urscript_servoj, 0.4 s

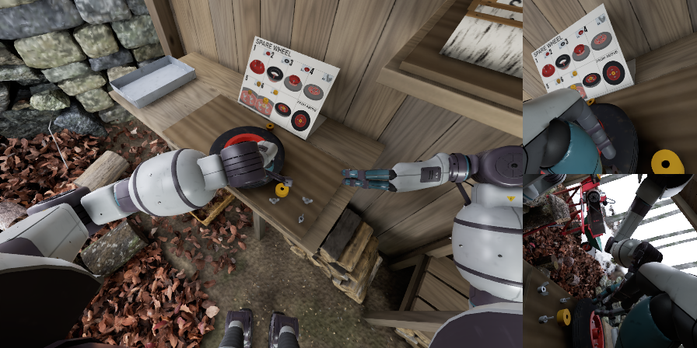R joints 5 31 19 123 -78 92 80, 450 -259 1052, 52 51 -69, -43 85 30, 119, tips 21 -14 152, 30 130 154, 6 130 155. L joints 45 38 -63 134 14 -92 63, 492 23 970, 8 -1 -100, -98 16 -8, 3, tips 21 -41 153, 24 -75 155, 9 -54 93. Torso joints 560. Base. Head 5 56. Camera 110 7 1528, 56 5 -83, 9 -100 0
servoj([0.0820, 0.5381, 0.3294, 2.1501, -1.3559, 1.6001, 1.4003]) # right
rq_move(0) # right
set_thumb([0.021, -0.014, 0.152]) # right
set_index([0.030, 0.130, 0.154]) # right
set_middle([0.006, 0.130, 0.155]) # right
servoj([0.7931, 0.6596, -1.1040, 2.3413, 0.2399, -1.6006, 1.1050]) # left
rq_move(248) # left
set_thumb([0.021, -0.041, 0.153]) # left
set_index([0.024, -0.075, 0.155]) # left
set_middle([0.009, -0.054, 0.093]) # left
set_torso([0.560])
set_base([0.000, 0.000, 0.0000])
set_head([0.0862, 0.9798])

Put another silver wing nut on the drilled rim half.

servoj([0.0826, 0.5379, 0.3280, 2.1504, -1.3570, 1.5995, 1.4013]) # right
servoj([0.6825, 0.5033, -1.2004, 2.3368, -0.0674, -1.9309, 1.3885]) # left
rq_move(247) # left
set_index([0.024, -0.076, 0.155]) # left
set_base([0.000, 0.000, 0.0001])
set_head([0.0832, 0.9793])
